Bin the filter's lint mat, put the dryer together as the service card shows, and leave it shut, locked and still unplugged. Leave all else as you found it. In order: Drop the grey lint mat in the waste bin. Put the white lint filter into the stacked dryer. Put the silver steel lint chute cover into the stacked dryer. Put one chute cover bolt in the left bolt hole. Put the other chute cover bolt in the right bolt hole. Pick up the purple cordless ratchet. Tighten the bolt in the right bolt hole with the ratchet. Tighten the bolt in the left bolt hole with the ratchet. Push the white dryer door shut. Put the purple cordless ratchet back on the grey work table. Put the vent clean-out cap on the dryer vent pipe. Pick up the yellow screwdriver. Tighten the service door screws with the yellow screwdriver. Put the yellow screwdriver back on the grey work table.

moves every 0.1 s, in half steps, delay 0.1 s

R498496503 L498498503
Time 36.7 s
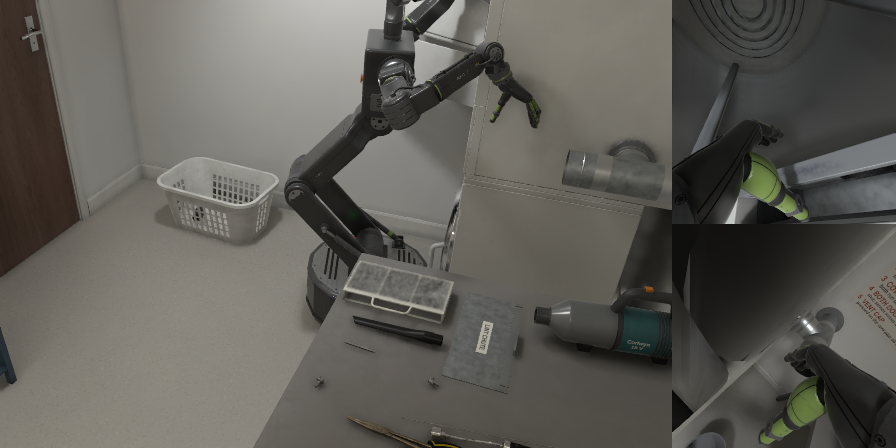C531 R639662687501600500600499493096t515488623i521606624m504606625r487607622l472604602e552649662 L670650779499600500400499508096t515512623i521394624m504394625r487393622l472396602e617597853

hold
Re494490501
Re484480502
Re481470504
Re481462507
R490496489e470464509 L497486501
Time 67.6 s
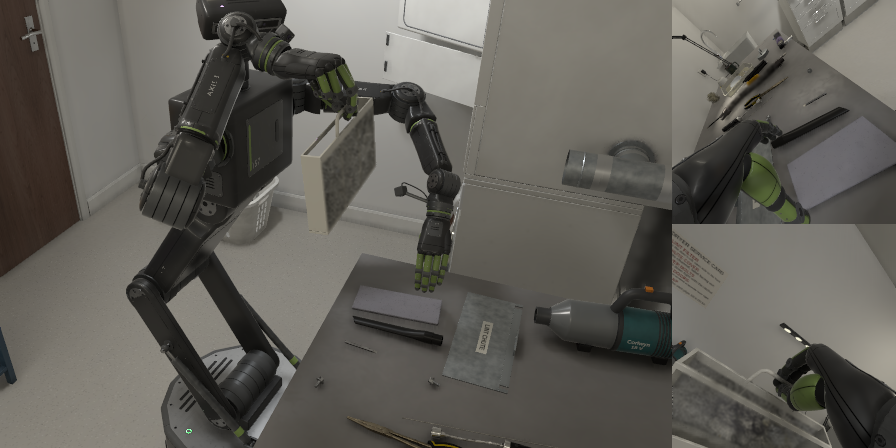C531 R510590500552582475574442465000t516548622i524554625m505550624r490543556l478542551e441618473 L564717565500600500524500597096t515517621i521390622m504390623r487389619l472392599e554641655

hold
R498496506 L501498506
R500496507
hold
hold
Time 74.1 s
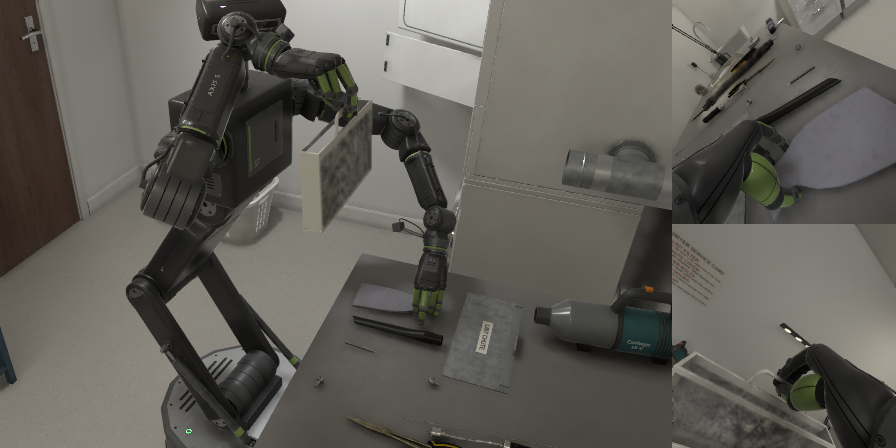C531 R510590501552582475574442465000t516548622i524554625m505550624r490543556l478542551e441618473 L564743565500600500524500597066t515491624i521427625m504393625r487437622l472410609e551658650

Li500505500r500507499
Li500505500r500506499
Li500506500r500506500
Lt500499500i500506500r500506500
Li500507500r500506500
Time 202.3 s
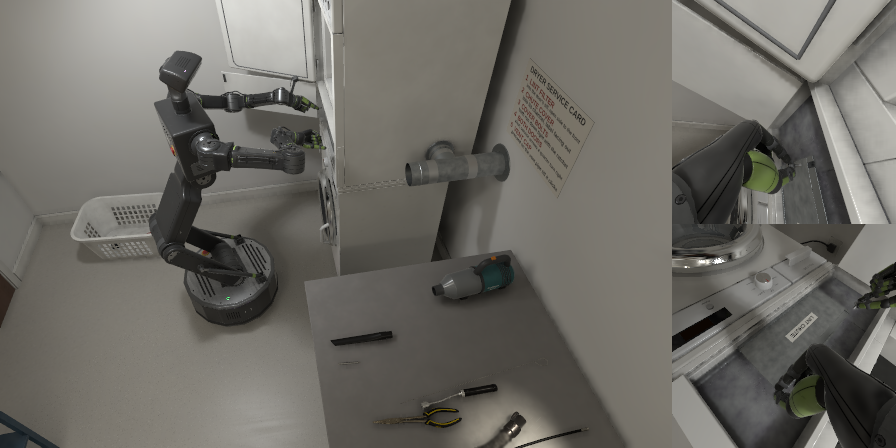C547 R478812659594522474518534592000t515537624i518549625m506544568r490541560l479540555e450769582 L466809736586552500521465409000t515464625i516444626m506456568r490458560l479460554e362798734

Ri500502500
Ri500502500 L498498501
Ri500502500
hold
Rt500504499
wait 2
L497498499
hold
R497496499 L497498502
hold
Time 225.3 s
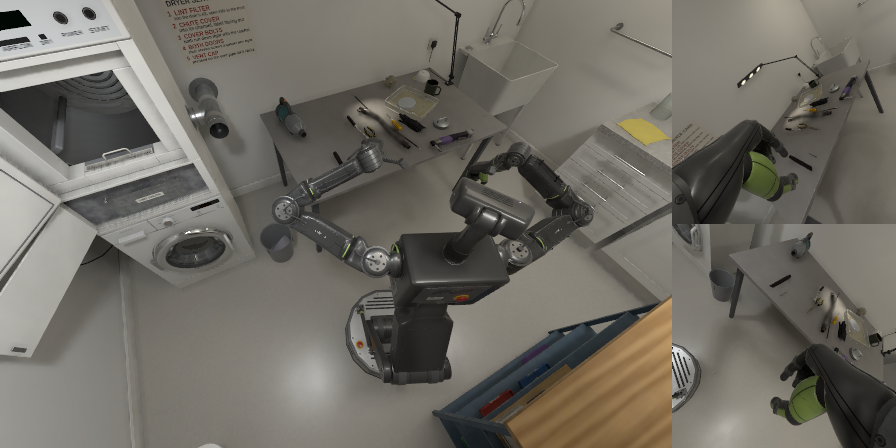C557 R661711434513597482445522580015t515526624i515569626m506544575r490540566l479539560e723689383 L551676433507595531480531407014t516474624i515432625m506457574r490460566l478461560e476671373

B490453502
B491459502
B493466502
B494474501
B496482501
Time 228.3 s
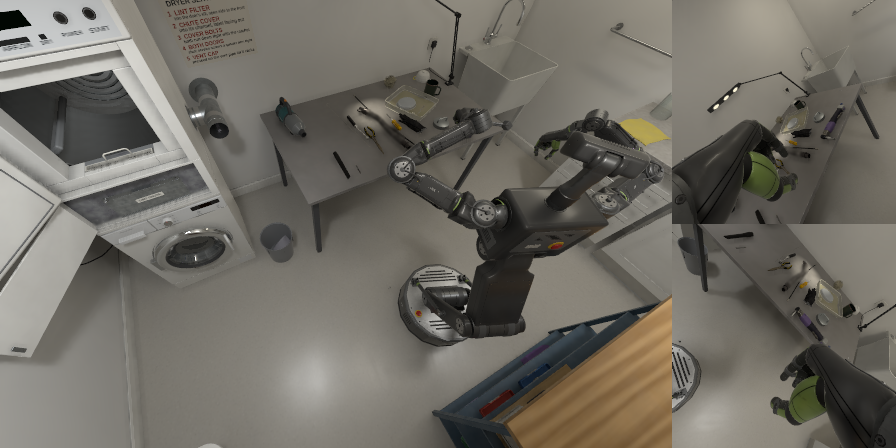C557 R750711489514597482443523579015t515526624i515569626m506544575r490540566l479539560e814689439 L641676486506595531482531407014t516474624i515432625m506457574r490460566l478461560e568671424

B555474500
B554475500
B552476500
B548477500
B543480500
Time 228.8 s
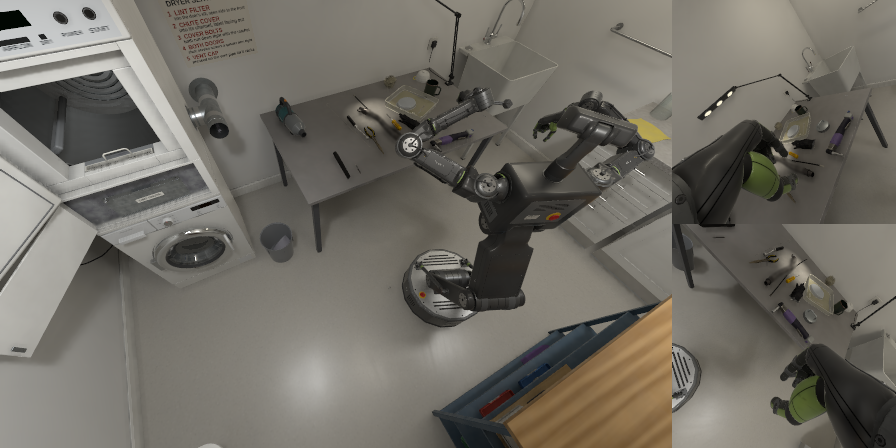C557 R762711518514597482443523579015t515526624i515569626m506544575r490540566l479539560e825689468 L652676516506595531482531407014t516474624i515432625m506457574r490460566l478461560e579671453

B536483500
B527487500
B518492500
B509496500
hold
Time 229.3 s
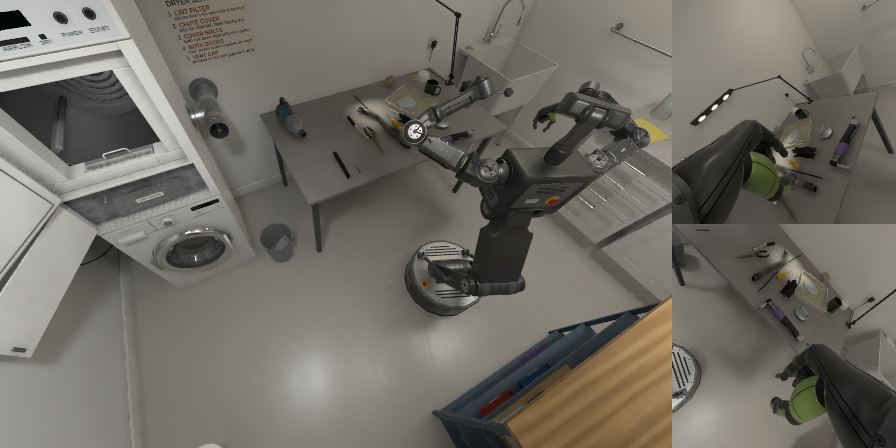C557 R767711532513597482443523579015t515526624i515569626m506544575r490540566l479539560e831689482 L658676529506595531482531407014t516474624i515432625m506457574r490460566l478461560e584671466

hold
hold
hold
hold
hold
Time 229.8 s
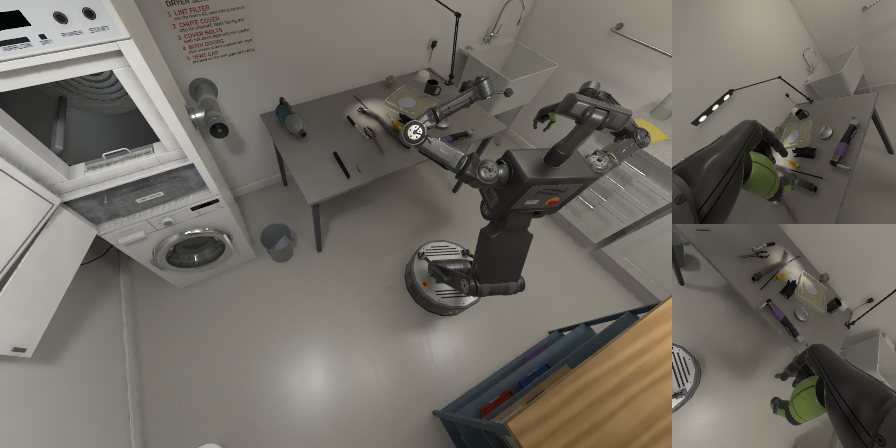C557 R767711532514597482443523579015t515526624i515569626m506544575r490540566l479539560e831689482 L657676529506595531482531407014t516474624i515432625m506457574r490460566l478461560e584671467

hold
hold
hold
hold
R500500500 L500500500
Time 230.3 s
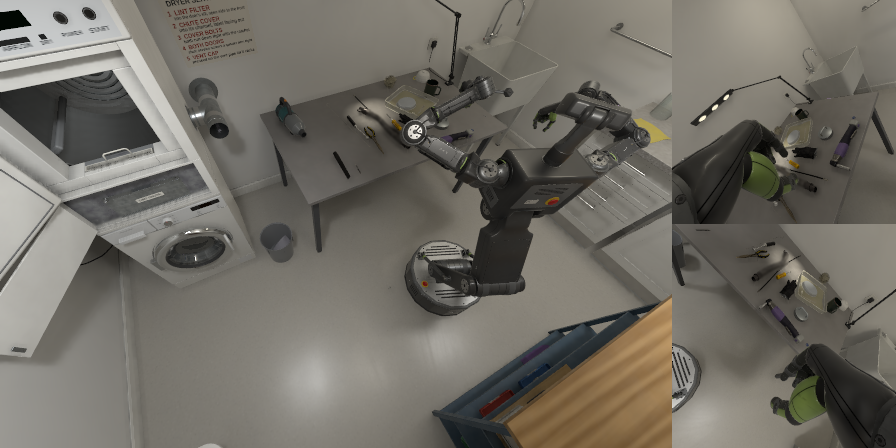C557 R767711531514597482443522579015t515526624i515569626m506544575r490540566l479539560e831689482 L657676528506595531482531407014t516474624i515432625m506457574r490460566l478461560e584671466

R500506500e498508502 L500506500e500508502
R500514498e500516500 L500514498e500516500
R499518496e500522500 L499520496e500522500
R499522496e500526500 L499524496e500526500
R499530496e498534502 L499530496e500532502
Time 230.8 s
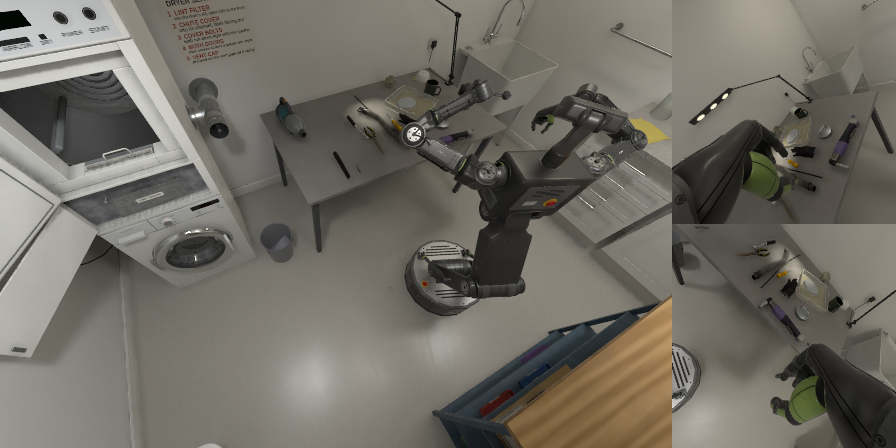C557 R767715531514597482443522579015t515526624i515569626m506544575r490540566l479539560e831693482 L657681529506595531482531407014t516474624i515432625m506457574r490460566l478461560e584675466

R500538498e500536500 L500536498e500536500
R500544498e500540498 L500542498e500540498
R500548498e502544498 L500548498e498546498
R500542498e500542500 L499542496e500544500
R500540498e500542500 L500542498e500544502
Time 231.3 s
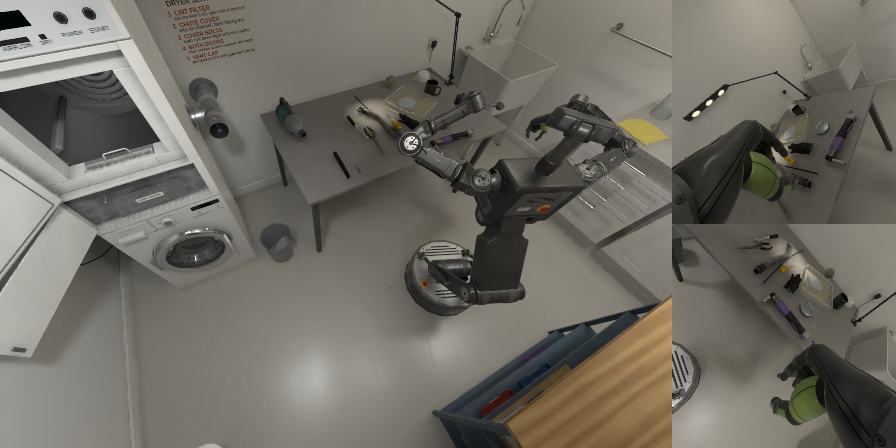C557 R767728532514597482443522579015t515526624i515569626m506544575r490540566l479539560e831704481 L657693529506595531482531407014t516474624i515432625m506457574r490460566l478461560e584686466

R500538498e500542500 L500540498e500542502
R500538498e500540500 L500538498e500538500
R500534498e500538500 L500534498e500536500
R500532498e500536500 L500534498e500536500
R500532498e500536500 L499534496e500538500
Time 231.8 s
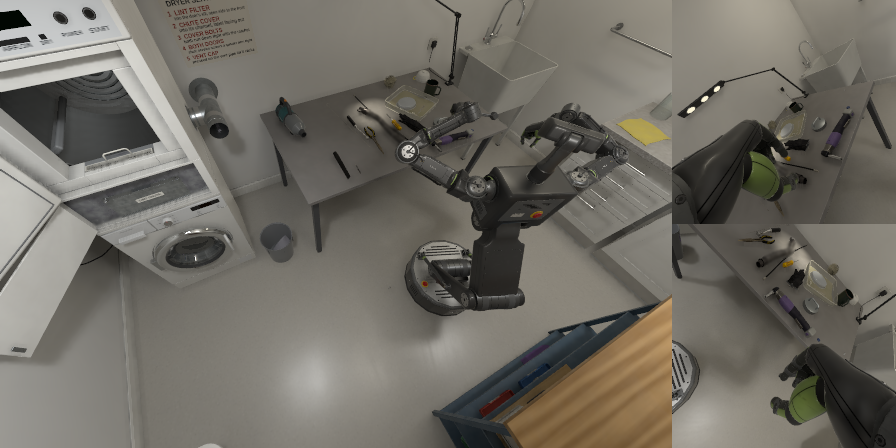C557 R767738532514597482443522579015t515526624i515569626m506544575r490540566l479539560e831715482 L657703529506595531482531407014t516474624i515432625m506457574r490460566l478461560e584697466

R500538498e500540500 L499536496e500538500
R500534498e500538500 L500534498e500536502
R500530498e500532500 L500530498e502532502
R500530498e500534500 L500530498e502534500
R500538498e500540500 L500538498e500540500
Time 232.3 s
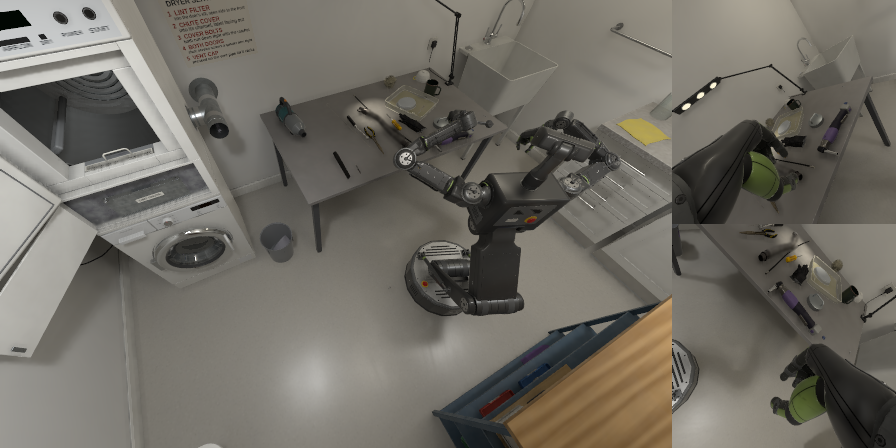C557 R767748532514597482443522579015t515526624i515569626m506544575r490540566l479539560e831725482 L657713529506595531482531407014t516474624i515433625m506457574r490460566l478461560e584707466

R500540498e500540500 L502540498e500540500
R500542498e500542500 L500542498e500540500
R500536498e500538500 L500536498e500538500
R500534498e500536500 L500534498e500538500
R500536498e500538500 L500536498e500540500
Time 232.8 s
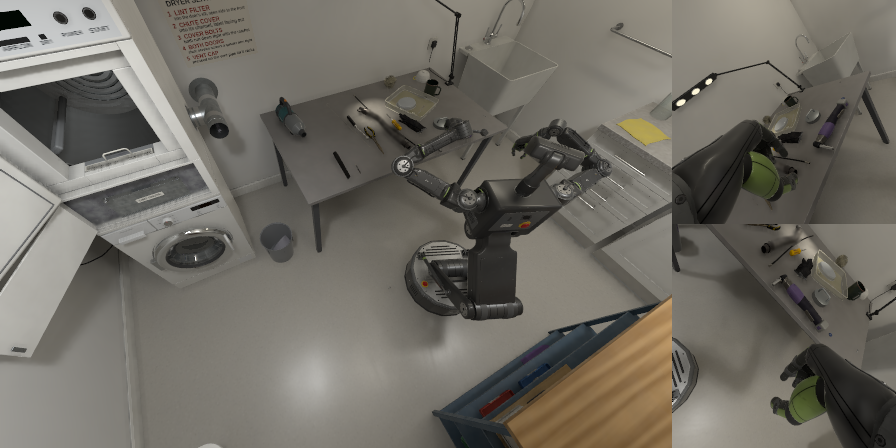C557 R767759531514597482443522579015t515526624i515569626m506544575r490540566l479539560e831736482 L657724529506595531482531407014t516474624i515432625m506457574r490460566l478461560e584718466

R500538498e500542500 L500538498e500540500
R500536498e500540500 L500538498e500540500
R500540498e500540500 L500542498e500542500
R500540500e500542500 L500540498e500542500
R500540500e500542500 L500538500e500540500
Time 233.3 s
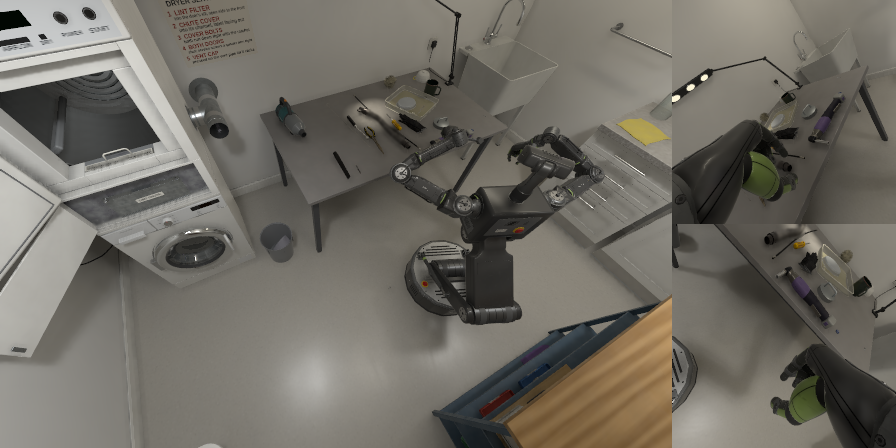C557 R767770531514597482443522579015t515526624i515569626m506544575r490540566l479539560e831747482 L657735528506595531482531407014t516474624i515432625m506457574r490460566l478461560e584729466

R500540498e500542500 L500540500e500540500
R500538498e500540500 L500540498e500540500
R500536500e500538500 L500536498e500540500
R500538500e500540500 L500538500e500542500
R500544498e500546500 L500544500e500544500
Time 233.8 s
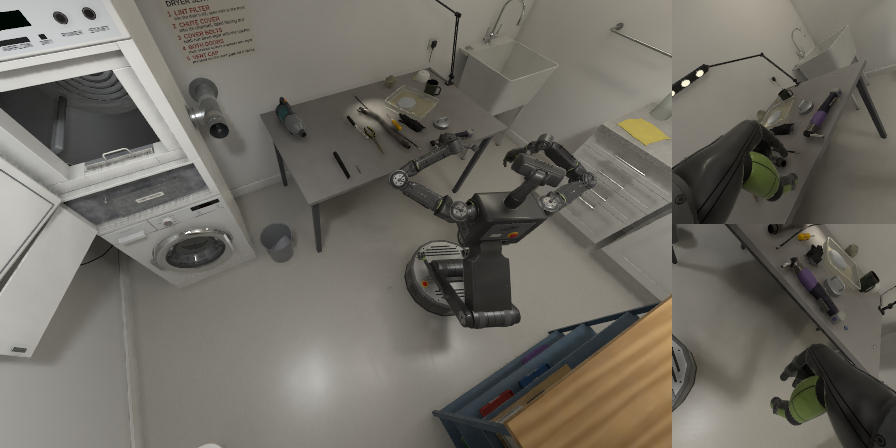C557 R767781531514597482443522579015t515526624i515569626m506544575r490540566l479539560e831758482 L657746529506595531482531407014t516474624i515433625m506457574r490460566l478461560e584740466

R500544498e500546500 L500544498e500544500
R500540500e500542500 L500540498e500542500
R500538500e500540500 L498538500e500542500
R500540500e500542500 L498540500e500542500
R500540498e500542500 L500540498e500542500
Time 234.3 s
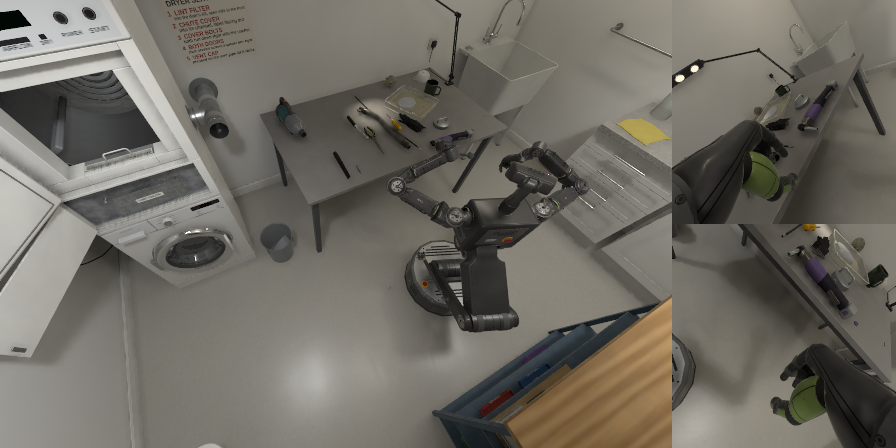C557 R767793531514597482443522579015t515526624i515569626m506544575r490540566l479539560e831770482 L657758529506595531482531407014t516474624i515432625m506457574r490460566l478461560e584752466

R500542498e500542500 L500542498e500542500
R500538500e500540500 L500540500e500540500
R500538500e500540500 L500538500e500540500
R498540500e500542500 L500540500e500540500
R500538500e500540500 L500538500e500540500
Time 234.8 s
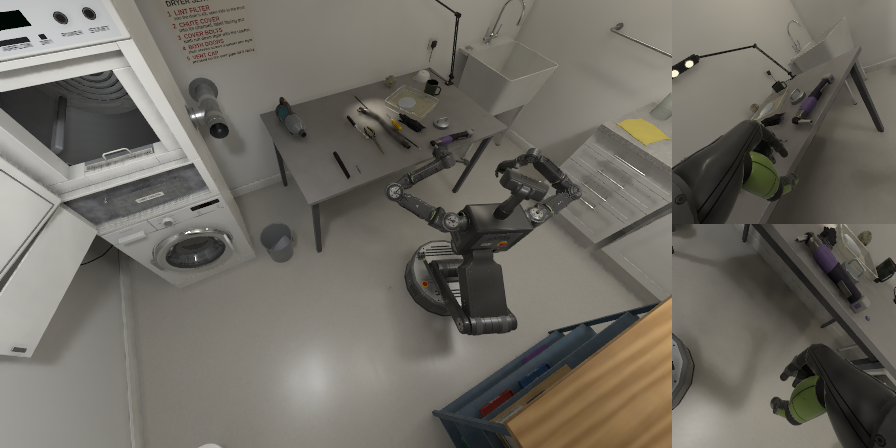C557 R767804531514597482443522579015t515526624i515569626m506544575r490540566l479539560e831781482 L657769528506595531482532407014t516474624i515432625m506457574r490460566l478461560e584763466

R500532500e498538502 L500532500e502538502
R500526498e498536502 L500526498e503534503
R498520498e498526502 L500518498e502524502
R500512500e500514500 L500512500e500514500
R500506500 L500506500
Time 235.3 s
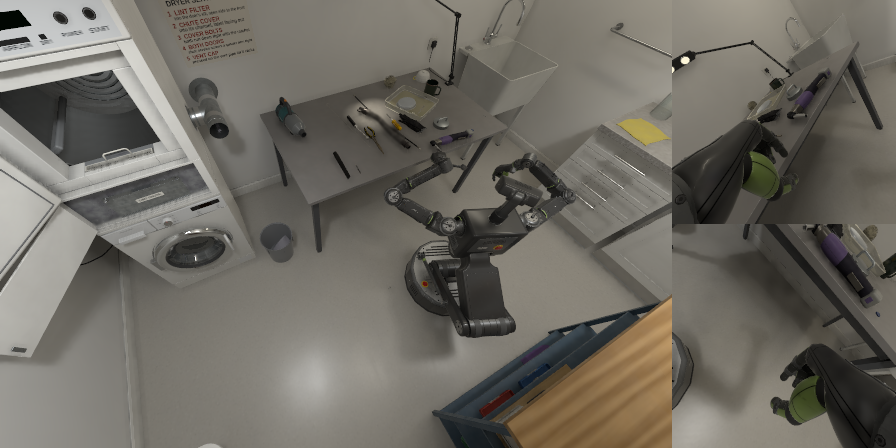C557 R767811531514597482443522579015t515526624i515569626m506544575r490540566l479539560e831789482 L657776528506595531482531407014t516474624i515432625m506457574r490460566l478461560e585770467

hold
hold
R500500500
R500506500e500508500 L498506500e500508500
R500520500e500520500 L500520500e500522500
R500532500e500534500 L500534500e500534500
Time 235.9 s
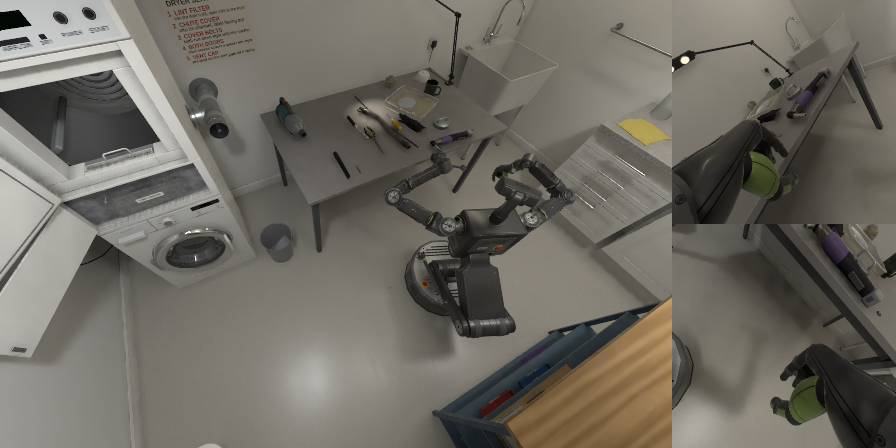C557 R767812531514597482443522579015t515526624i515569626m506544575r490540566l479539560e831791482 L657777528506595531482531407014t516474624i515432625m506457574r490460566l478461560e584773467

R500536500e500540500 L500538500e500538500
R500532500e500534502 L500532500e500534500
R500518500e500520500 L500518498e500520498
Le500506500
hold
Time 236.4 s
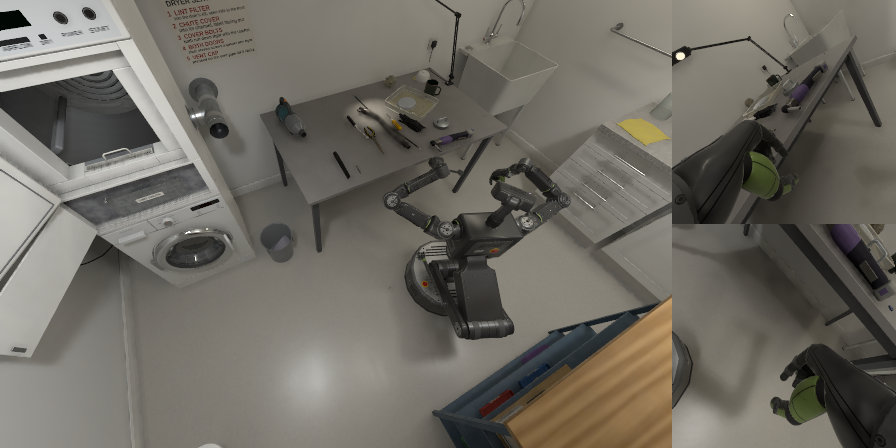C557 R767820531514597482443522579015t515526624i515569626m506544575r490540566l479539560e831798482 L657785528506595531482531407014t516474624i515432625m506457574r490460566l478461560e585779467

hold
hold
L478528493497510503500
L457558481493520504500
L441576474491526504500
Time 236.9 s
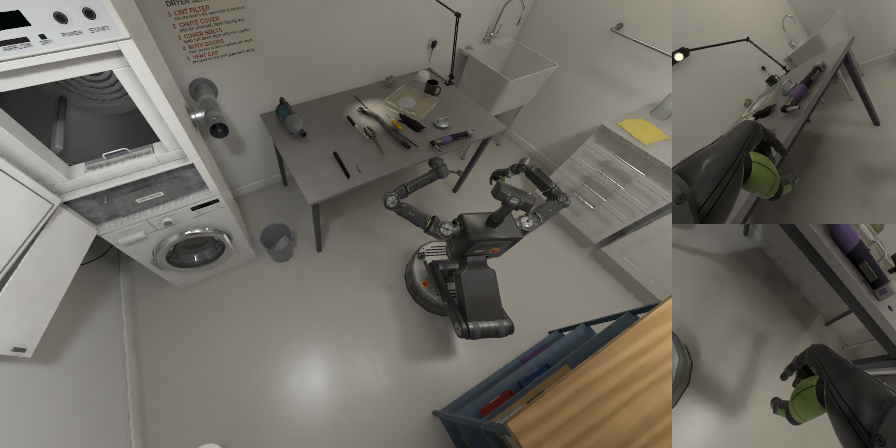C557 R767820531514597482443522579015t515526624i515569626m506544575r490540566l479539560e831798482 L654789527506596529477529407014t516474624i515432625m506457574r490460566l478461560e581785461

L439582472491530506500
L437586473491530506500
L436586471489530506500
L436586471489530506500
L437588473489530506500
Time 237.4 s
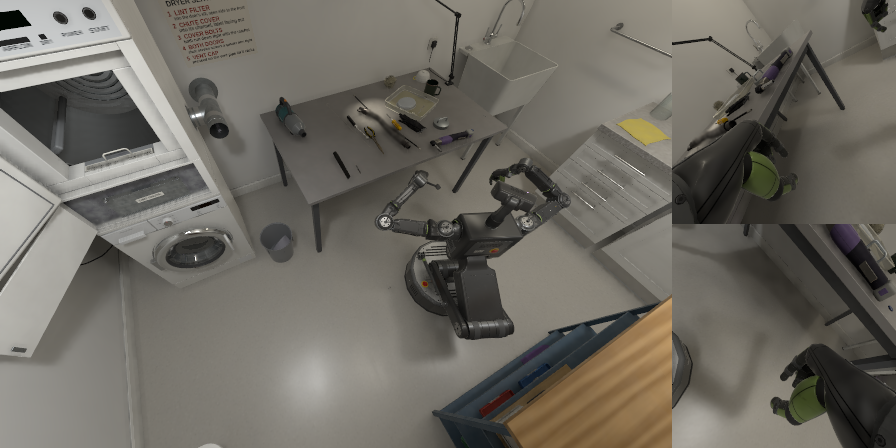C557 R767820531514597482443522579015t515526624i515569626m506544575r490540566l479539560e831798482 L638812519508598518451519415014t516474624i515432625m506457574r490460566l478461560e574797436

L437588473489530506500
L437586473489530506500
L439586472491532506500
L438588470491532506500e500508473
L440588468489532506500e501506484
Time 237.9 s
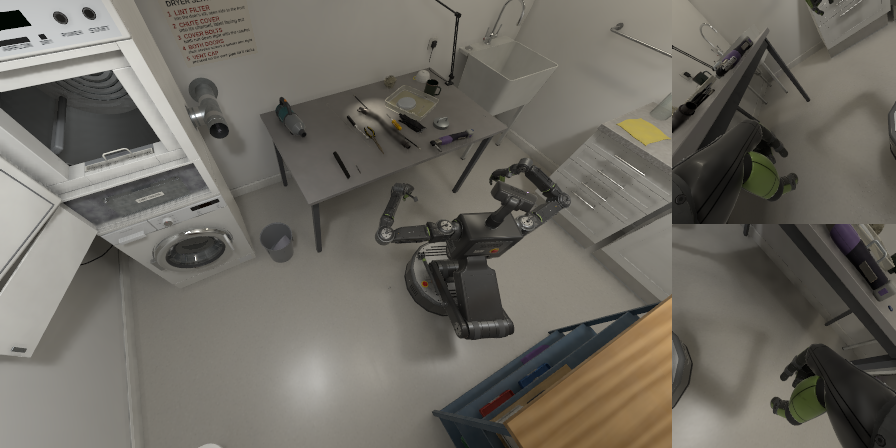C557 R767820531514597482443522579015t515526624i515569626m506544575r490540566l479539560e831798482 L621836510507600506428509431014t516474624i515432625m506457574r490460566l478461560e575800422

L446588467490532508500e499502494
L451590462490532508500e498500498
L456590458488532509500e497502503
R500500500 L461590453488534509500e498502509
L469590450489534506500e496502511
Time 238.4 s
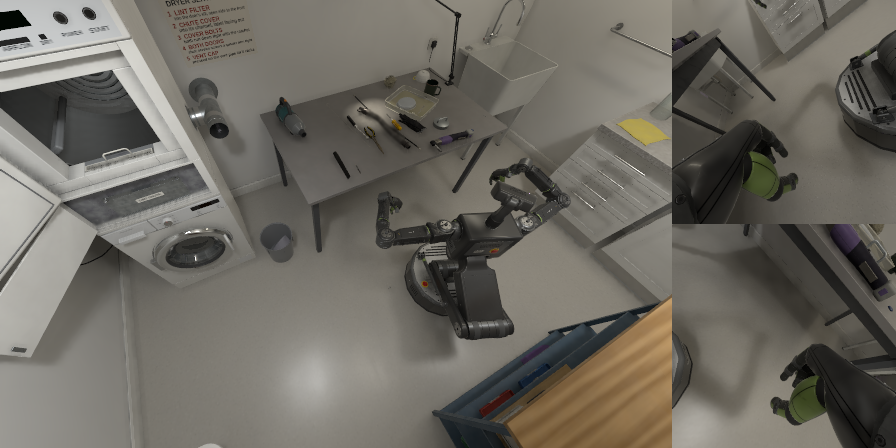C557 R767820531514597482443522579015t515526624i515569626m506544575r490540566l479539560e831798482 L607860499501600495411498455014t516474624i515432625m506457574r490460566l478461560e575800422

L474590446489534506500e499502515
L479590441488534509500e498502519
L486588437488534509500e498504519
L494588436489534506500e498506519
L500586433489534506500e498508521
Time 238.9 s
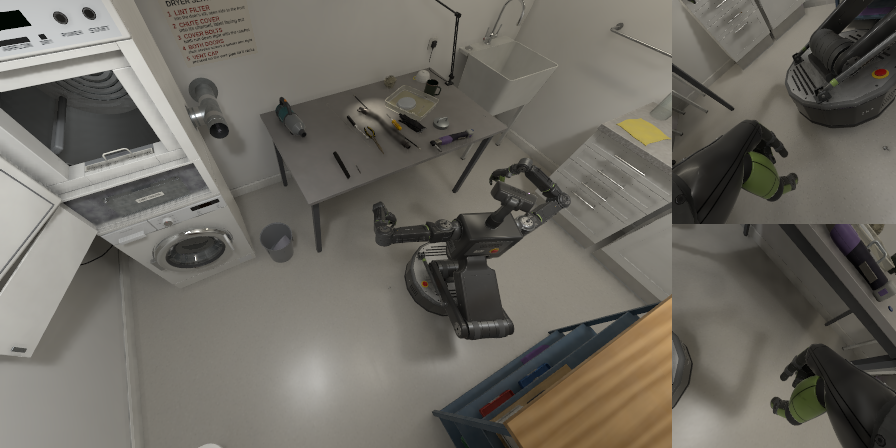C557 R767820531514597482443522579015t515526624i515569626m506544575r490540566l479539560e831798482 L601885483491599485402489486014t516474624i515433625m506457574r490460566l478461560e574801426

L503584430490534508500
L508582431489534506500
L507582429489534506500
L507582429489532506500
L507584429489532506500
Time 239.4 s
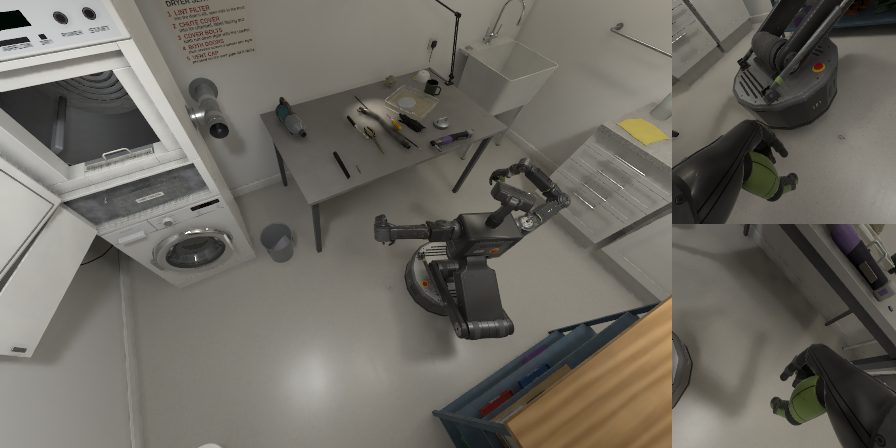C557 R767820531514597482443522579015t515526624i515569626m506544575r490540566l479539560e831798482 L602909463480596480403484519014t516474624i515432625m506457574r490460566l478461560e574806434

L507584429489534506500e506532554
L507582429489534506500e510540557
L508580433490532508500e514552546
L511580430489530506500
L516576439491526504500
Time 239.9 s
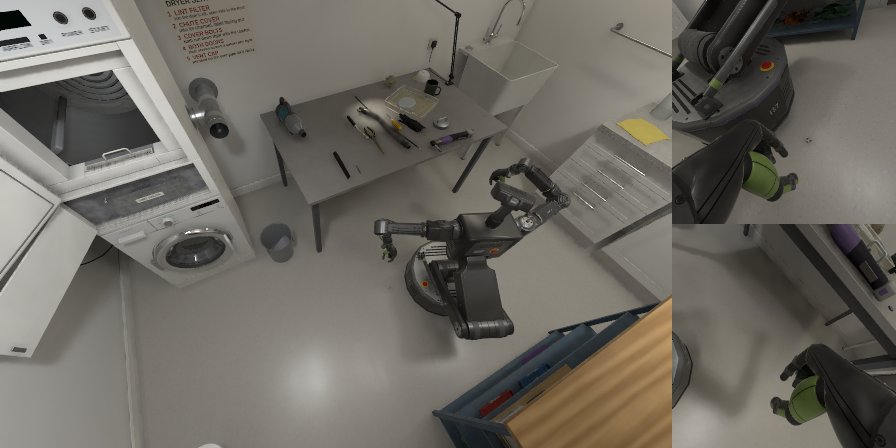C557 R767820531514597482443522579015t515526624i515569626m506544575r490540566l479539560e831798482 L603932444467592478415482550014t516474624i515432625m506457574r490460566l478461560e578819448

L520570449493524504500e529568529
L525564456495520503500e531568520
L528560461495516503500
L530556467497514503500
L529552471497512503500
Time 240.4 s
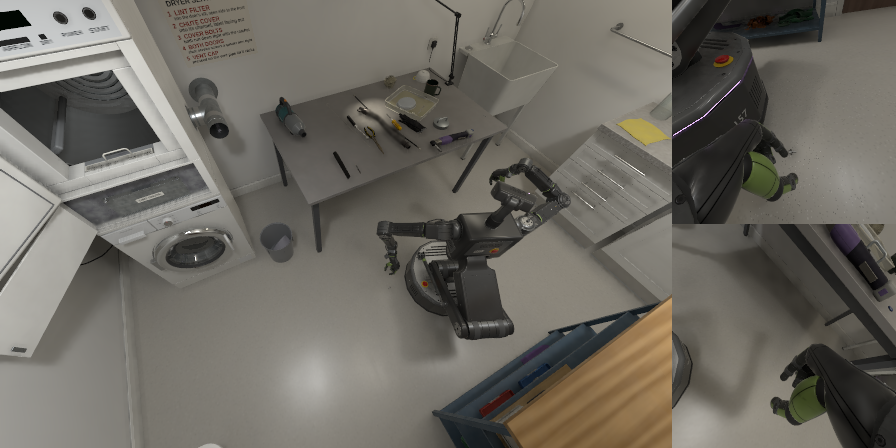C557 R767820531514597482443522579015t515526624i515569626m506544575r490540566l479539560e831798482 L609950431460589479427483566014t516474624i515432625m506457574r490460566l478461560e587837455

L529550475497510503500
L531548475497510503500
L531548475498510500500
L528544478498508500500
L515526486498506500500
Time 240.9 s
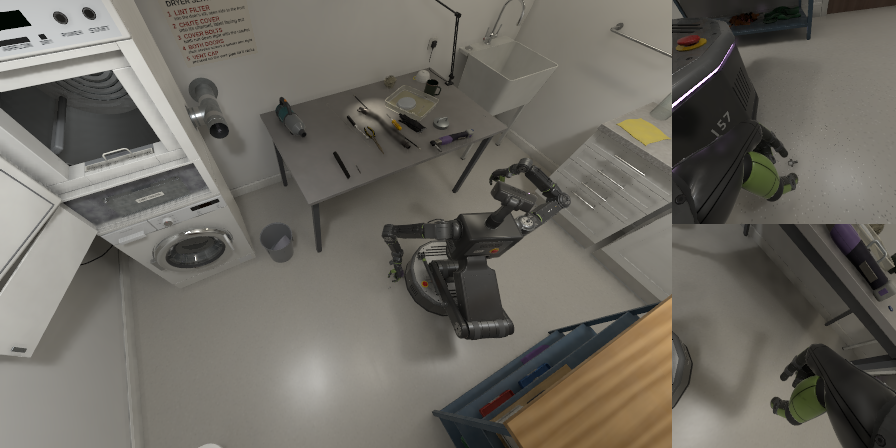C557 R767820531514597482443522579015t515526624i515569626m506544575r490540566l479539560e831798482 L617964423456588480434484574014t516474624i515432625m506457574r490460566l478461560e598852457

hold
L500498500
hold
hold
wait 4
L498500502
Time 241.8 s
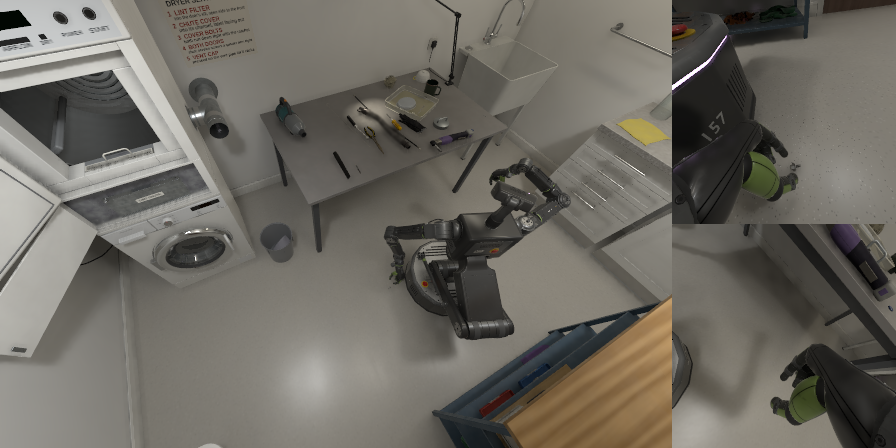C557 R767820531514597482443522579015t515526624i515569626m506544575r490540566l479539560e831798482 L618966422456588481436484575014t516474624i515432625m506457574r490460566l478461560e599853457

hold
L500500502
hold
hold
L503520493500498500500
L504542489500496500500
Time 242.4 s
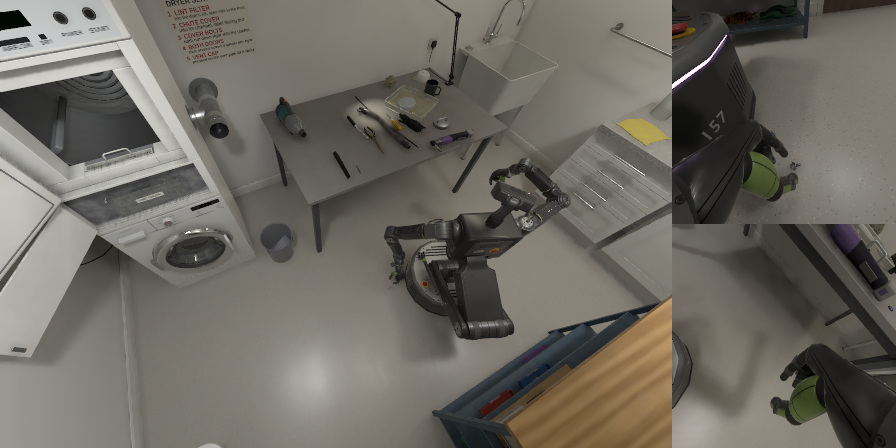C557 R767820531514597482443522579015t515526624i515569626m506544575r490540566l479539560e831798482 L618968422456588480435484575014t516474624i515433625m506457574r490460566l478461560e600854457

L503550487
L503550487500498500500
L504546489500498500500
L500538492
L497532495
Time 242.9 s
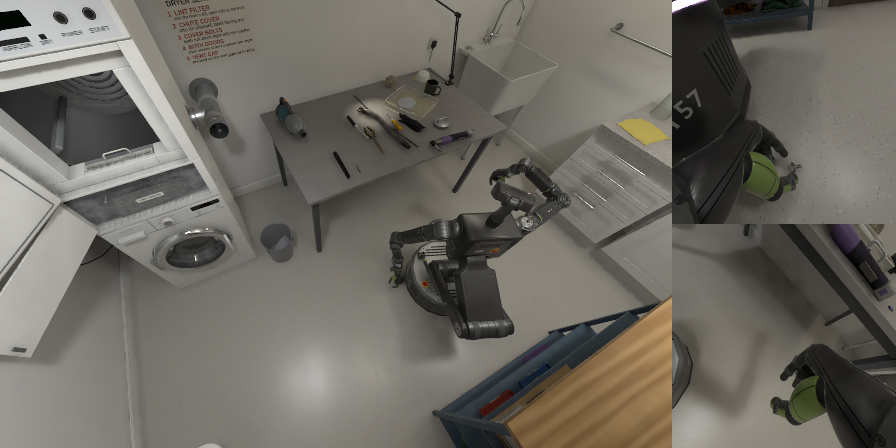C557 R767820531514597482443522579015t515526624i515569626m506544575r490540566l479539560e831798482 L619981419456587479434484573014t516474624i515432625m506457574r490460566l478461560e610864452

L495530497
L498518500
hold
hold
hold
hold
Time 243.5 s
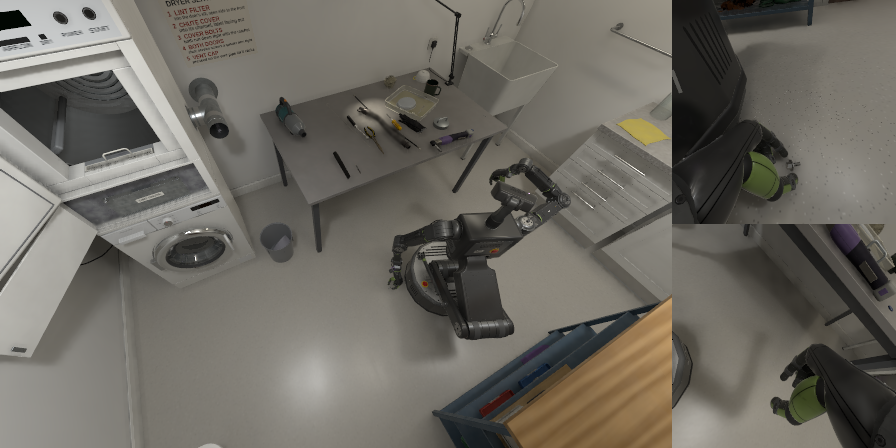C557 R767820531514597482443522579015t515526624i515569626m506544575r490540566l479539560e831798482 L619985419456587479434484573014t516474624i515432625m506457574r490460566l478461560e614868449

L500502500
L500506500
L500506498
L500506498
L500508500
L500508500
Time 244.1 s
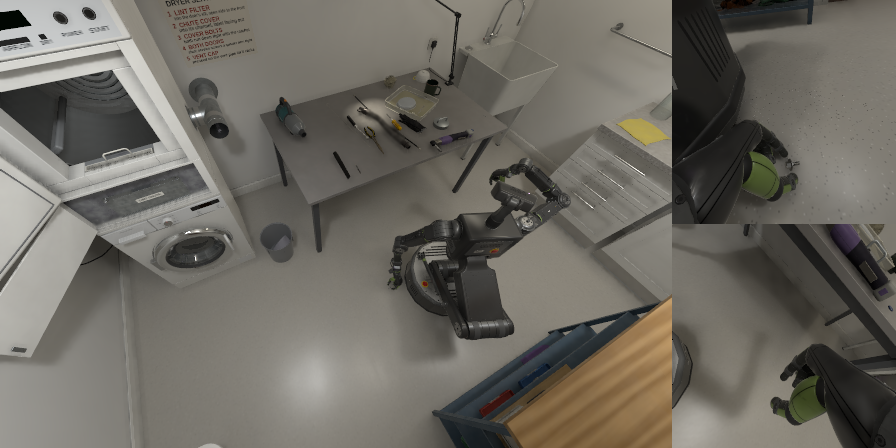C557 R767820531514597482443522579015t515526624i515569626m506544575r490540566l479539560e831798482 L619987419456587479434484573014t516474624i515433625m506457574r490460566l478461560e617869448

L500506500
L500506500
L500506500
L500498500
hold
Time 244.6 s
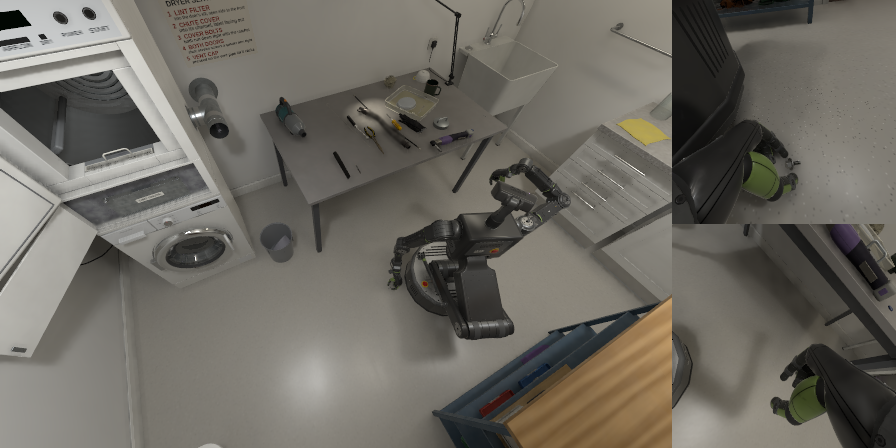C557 R767820531514597482443522579015t515526624i515569626m506544575r490540566l479539560e831798482 L619988418456587479434485573014t516474624i516434625m506457574r490460566l478461560e618870448

hold
L500500500
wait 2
L500498500
Li499500500
L498498498
